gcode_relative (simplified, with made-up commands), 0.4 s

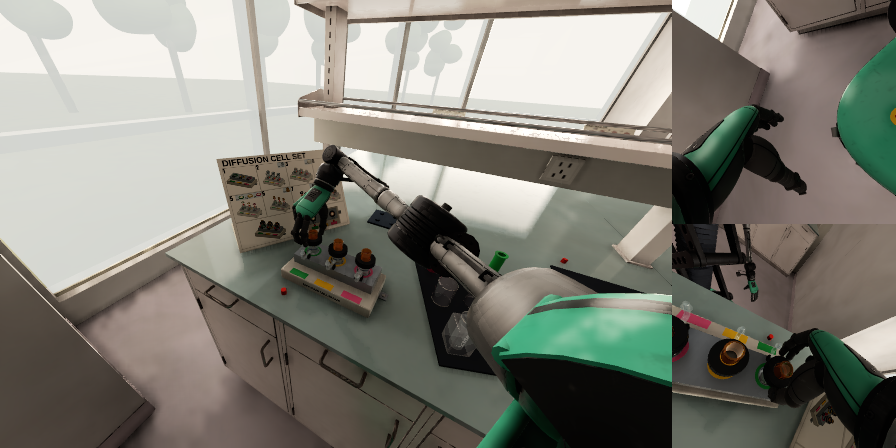R 582 -278 967, 0 0 -100, -30 95 0, 54, tips 15 12 125, 24 81 125, 6 81 125, -10 41 66, -21 39 60. L 131 313 418, -13 16 -98, -99 7 14, 96, tips 15 12 123, 21 -106 124, 4 -106 125, -13 -107 122, -28 -104 102. Base. Head -32 28. Camera 123 -47 1342, 70 -47 -54, -53 -85 5

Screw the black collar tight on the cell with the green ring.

T1 G91 G1 X-0.1 Y-0.6 Z-0.1 A0.0 B0.0 C0.0 S51.1
T1 M100 (thumb) 0.1 1.7 0.0
T1 M100 (index) 0.0 -2.1 0.0
T1 M100 (middle) 0.0 -1.2 0.0
